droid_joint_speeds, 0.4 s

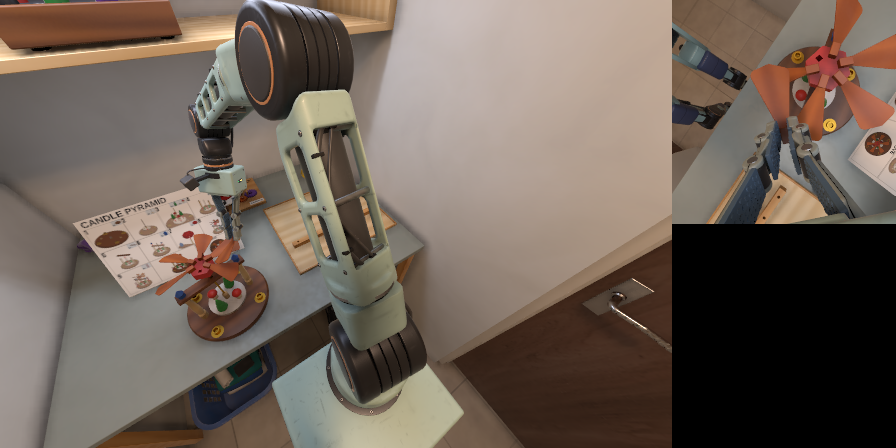R joints 7 30 20 93 6 71 -130, 475 124 312, -25 21 -94, 66 75 0, 11. Torso joints 434. Base. Camera -13 94 789, 56 -36 -74, -53 -85 0

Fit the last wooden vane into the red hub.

[-0.33, 0.16, 0.19, -0.21, -0.20, 0.16, -0.11, 0.94, 0.000, 0.000, 0.000, 0.000]
